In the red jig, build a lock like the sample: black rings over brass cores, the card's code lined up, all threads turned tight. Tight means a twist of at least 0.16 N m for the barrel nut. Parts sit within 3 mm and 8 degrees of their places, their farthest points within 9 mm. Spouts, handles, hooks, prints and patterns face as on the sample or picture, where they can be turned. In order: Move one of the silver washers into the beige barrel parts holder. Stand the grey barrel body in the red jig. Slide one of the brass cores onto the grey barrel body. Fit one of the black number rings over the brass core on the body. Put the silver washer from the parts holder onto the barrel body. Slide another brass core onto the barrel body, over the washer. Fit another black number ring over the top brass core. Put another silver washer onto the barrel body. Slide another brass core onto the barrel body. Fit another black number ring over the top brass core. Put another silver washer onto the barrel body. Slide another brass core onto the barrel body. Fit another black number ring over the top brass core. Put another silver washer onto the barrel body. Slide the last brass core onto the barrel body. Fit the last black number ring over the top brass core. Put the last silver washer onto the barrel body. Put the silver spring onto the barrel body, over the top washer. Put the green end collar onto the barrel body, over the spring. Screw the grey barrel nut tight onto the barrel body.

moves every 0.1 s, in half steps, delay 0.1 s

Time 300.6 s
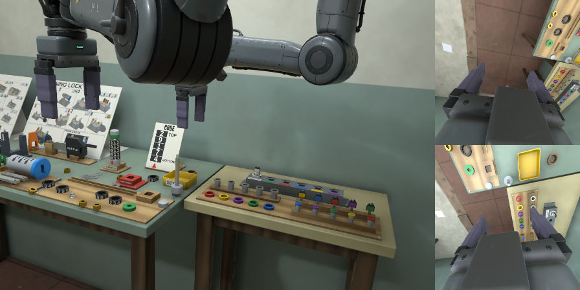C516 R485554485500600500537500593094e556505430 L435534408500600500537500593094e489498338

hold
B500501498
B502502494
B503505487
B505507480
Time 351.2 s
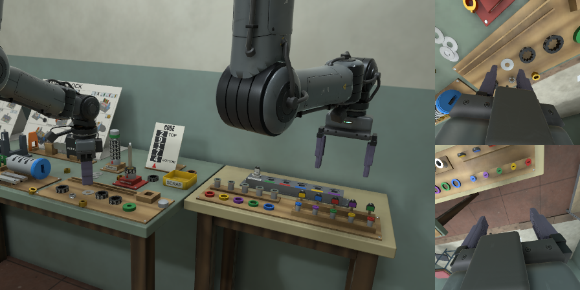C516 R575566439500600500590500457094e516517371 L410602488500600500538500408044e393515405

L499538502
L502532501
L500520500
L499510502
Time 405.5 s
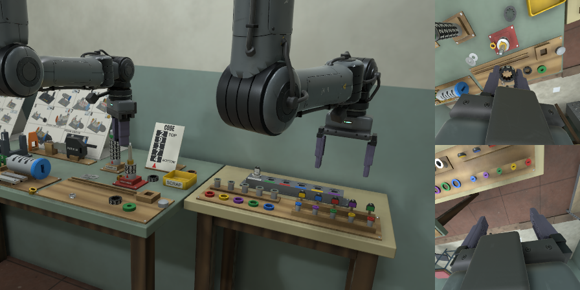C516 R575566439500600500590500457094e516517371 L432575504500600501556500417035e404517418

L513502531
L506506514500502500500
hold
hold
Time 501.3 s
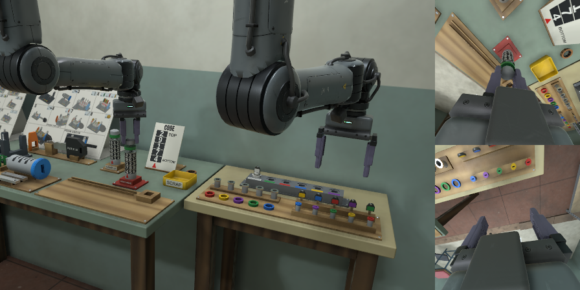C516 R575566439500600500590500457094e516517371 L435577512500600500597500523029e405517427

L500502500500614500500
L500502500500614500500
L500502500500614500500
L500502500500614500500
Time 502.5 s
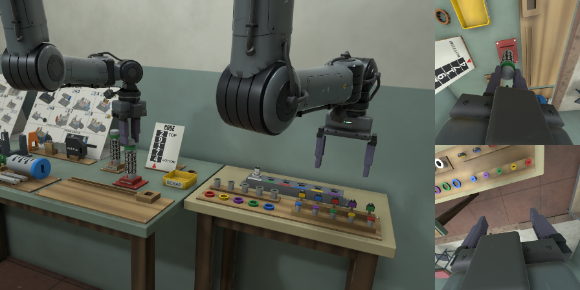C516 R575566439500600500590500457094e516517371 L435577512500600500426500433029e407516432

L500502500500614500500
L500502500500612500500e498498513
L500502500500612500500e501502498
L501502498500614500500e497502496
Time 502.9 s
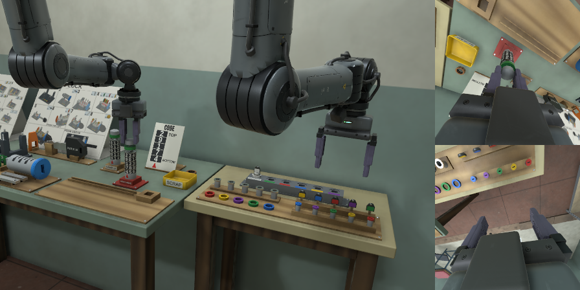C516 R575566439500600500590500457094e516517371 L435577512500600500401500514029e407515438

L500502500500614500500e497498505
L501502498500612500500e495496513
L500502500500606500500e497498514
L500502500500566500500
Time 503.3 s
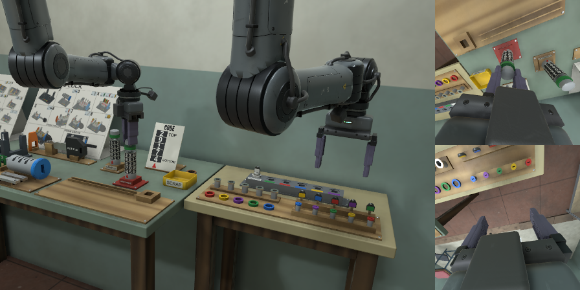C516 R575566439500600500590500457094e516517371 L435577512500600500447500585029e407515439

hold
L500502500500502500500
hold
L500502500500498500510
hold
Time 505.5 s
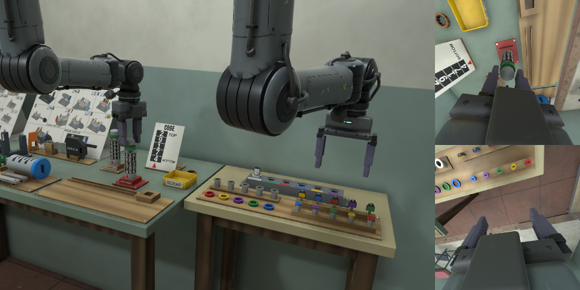C516 R575566439500600500590500457094e516517371 L435578512500600500439500421039e406517428

L500500500500388500500
L498500499500388500500
L500500500499388502500
L500500500499388502500
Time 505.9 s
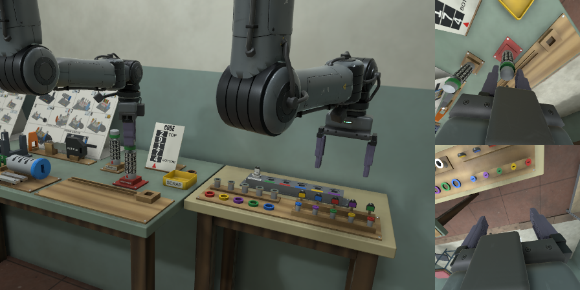C516 R575566439500600500590500457094e516517371 L435578512501600500521500402039e406517426

L502500501500388500500
L500500500500388500500
L500500500500388500500e504498518
L500500500500388500500
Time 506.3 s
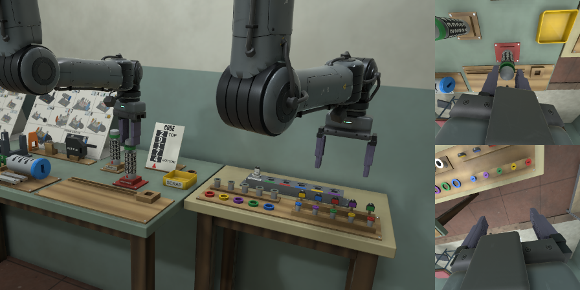C516 R575566439500600500590500457094e516517371 L435578512500600500588500453039e406517428

L502500501500388500500
L500500500499388502500
L498500499499388502500
L500500500500396500462
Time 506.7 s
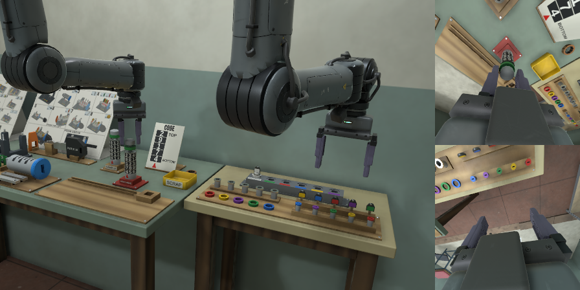C516 R575566439500600500590500457094e516517371 L435578512500600500596500527039e408516432

L500500500500436500500
L500500500500478500500
hold
hold
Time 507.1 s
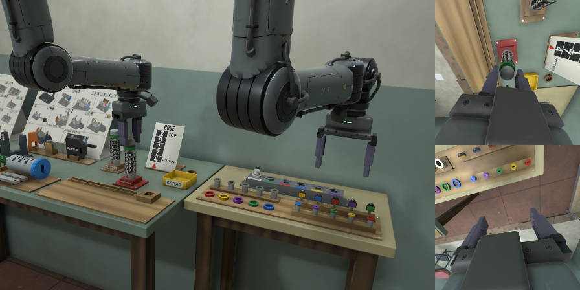C516 R575566439500600500590500457094e516517371 L435578512500600500562500578033e410516435

hold
L500500500500510500500
L500500500500550500500
L500500500500592500500
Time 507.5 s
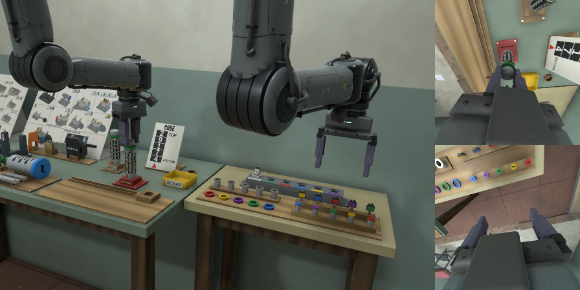C516 R575566439500600500590500457094e516517371 L435578512500600500565500576029e409516435

L500500500500610500500
L500500500500612500500
L500500500500612500500
L500500500500612500500
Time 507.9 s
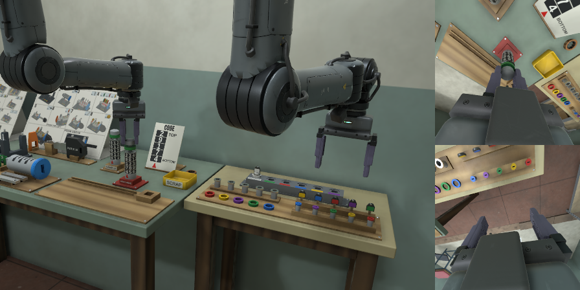C516 R575566439500600500590500457094e516517371 L435578512500600500600500509029e407517430

L500500500500612500500
L500500500500612500500
L500500500500612500500
L500500500500614500500
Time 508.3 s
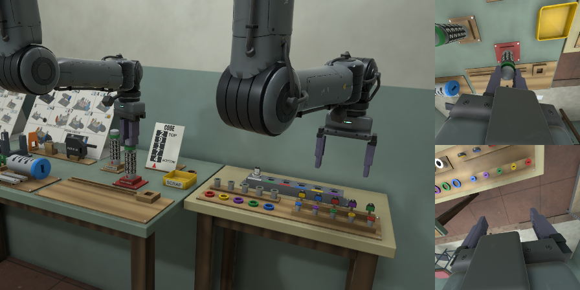C516 R575566439500600500590500457094e516517371 L435578512500600500571500430029e405517427

L500500500500614500500
L500500500500612500500
L500500500500612500500
L500500500500612500500
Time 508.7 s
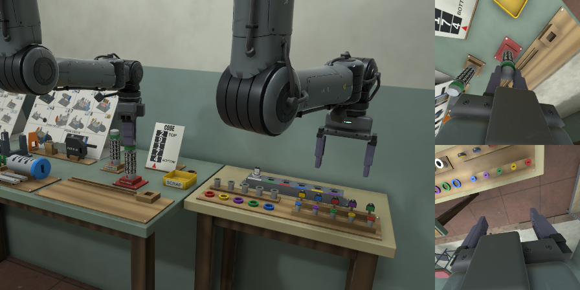C516 R575566439500600500590500457094e516517371 L435578512500600500491500400029e406517427

L500500500500612500500
L500500500500612500500
L500500500500612500500
L500500500500612500500e502498510
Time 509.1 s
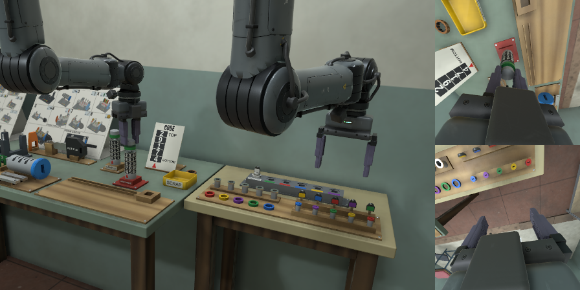C516 R575566439500600500590500457094e516517371 L435578512500600500418500443029e406517429

L500500500500612500500
L501500498500612500500
L500500500500614500500
L500500500500614500500
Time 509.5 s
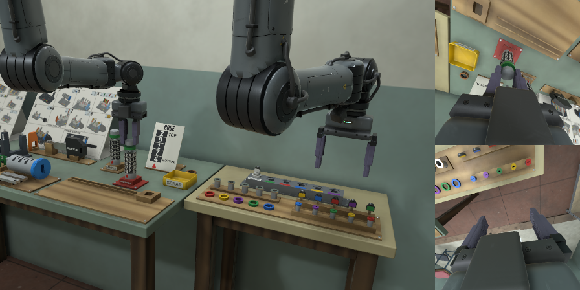C516 R575566439500600500590500457094e516517371 L435578512500600500403500526029e406516432

L500500500500612500500
L500500500500604500500
L500500500498564499500
hold
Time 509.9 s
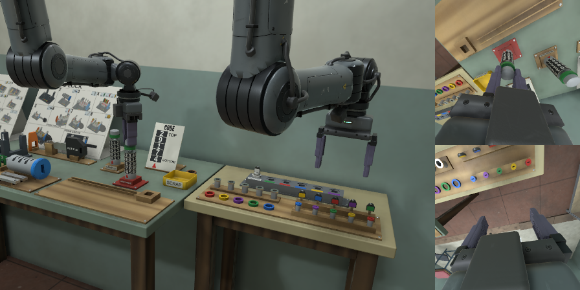C516 R575566439500600500590500457094e516517371 L435578512500600501456500590029e406515439

L500500500500502500500
hold
hold
L500500500500500500510
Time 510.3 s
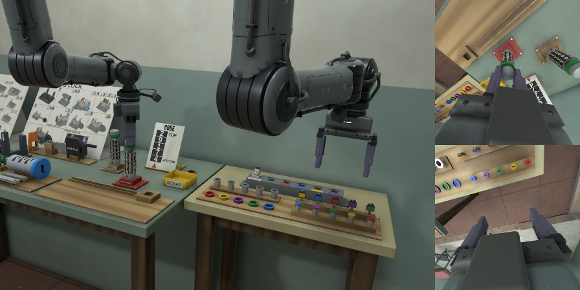C516 R575566439500600500590500457094e516517371 L435578512500600500464500593029e406515440

hold
hold
hold
hold
hold
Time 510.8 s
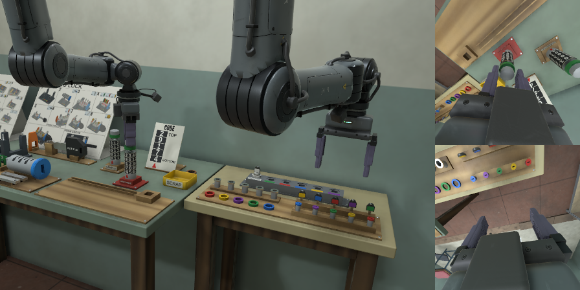C516 R575566439500600500590500457094e516517371 L435578512500600500464500593039e406515440

L500500500500492500500
L500500500500450500500
L501500498500408500500
L501500498500392500500
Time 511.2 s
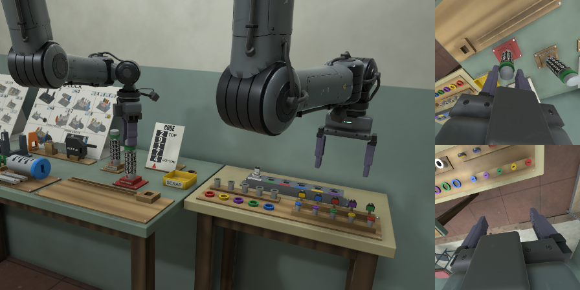C516 R575566439500600500590500457094e516517371 L435578512500600500441500581039e406515439

L500500500500388500500
L500500500500388500500
L500500500500388500500
L500500500502388501500
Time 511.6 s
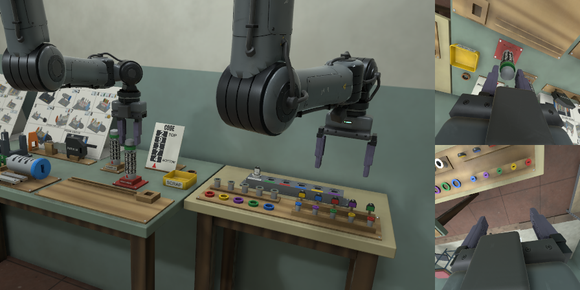C516 R575566439500600500590500457094e516517371 L435578512500600500400500507039e407516433

L500500500502388501500
L500500500500388500500
L500500500500388500500
L500500500500388500500
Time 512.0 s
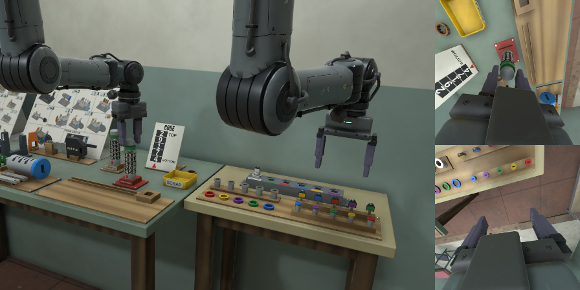C516 R575566439500600500590500457094e516517371 L435578512500600500430500428039e406517428

L497500501500388500500
L500500500500388500500
L500500500500388500500
L500500500500388500500
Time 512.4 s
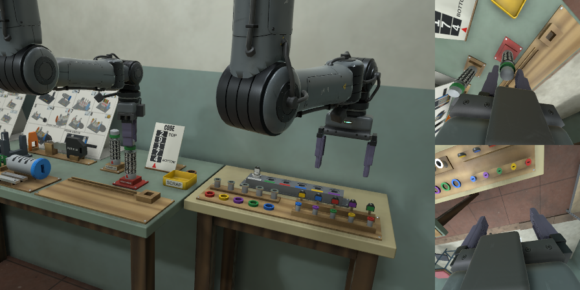C516 R575566439500600500590500457094e516517371 L435578512500600500510500401039e406517426

L500500500499388502500
L500500500499388502500
L500500500500388500500
L500500500500388500500e509498518
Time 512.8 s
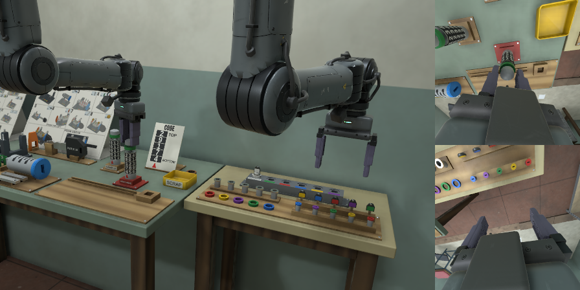C516 R575566439500600500590500457094e516517371 L435578512500600500583500444039e405517427

L502500501500388500500
L502498501500386500500
L498500499500386500500
L498500499500388500500
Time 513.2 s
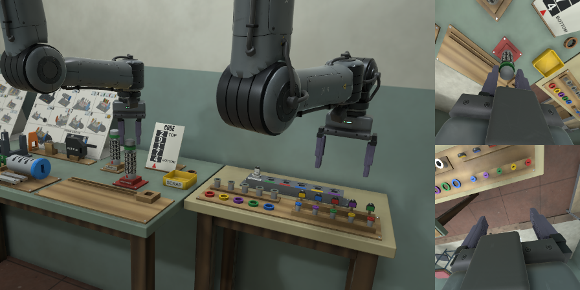C516 R575566439500600500590500457094e516517371 L435578512500600500596500528039e407516431

L502500501500396500462
L502500501499436502500
hold
hold
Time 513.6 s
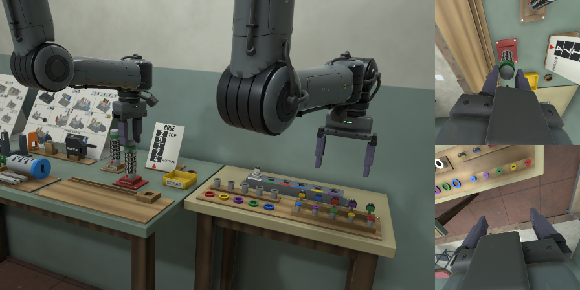C516 R575566439500600500590500457094e516517371 L436578512500600500563500578039e410516435

hold
hold
L500500500500508500500
L500500500500548500500
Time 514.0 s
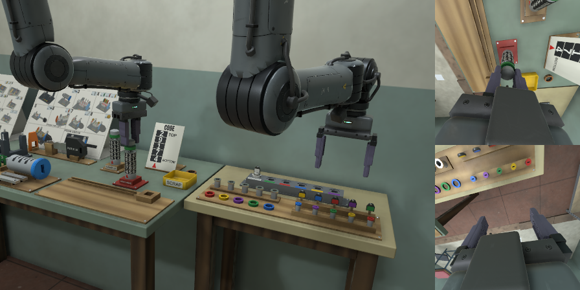C516 R575566439500600500590500457094e516517371 L435578512500600500563500578029e410516435

L500500500500592500500
L500500500500610500500
L500500500500612500500
L500500500500612500500
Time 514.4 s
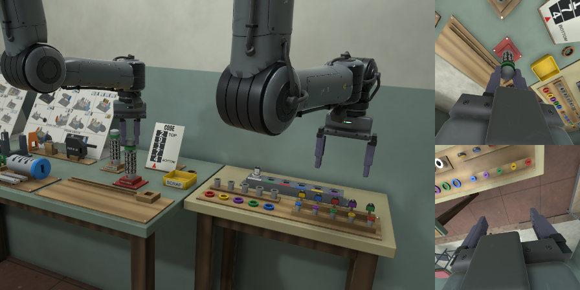C516 R575566439500600500590500457094e516517371 L435578512500600500598500520029e407516432

L500500500500612500500
L500500500500612500500
L500500500500612500500
L500500500500612500500
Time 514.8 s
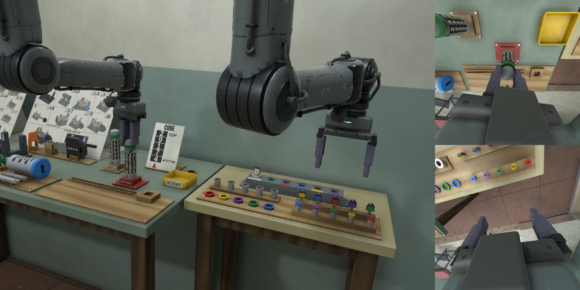C516 R575566439500600500590500457094e516517371 L435578512500600500578500438029e405517428

L500500500500614500500
L500500500500614500500
L500500500500612500500
L502500501500612500500
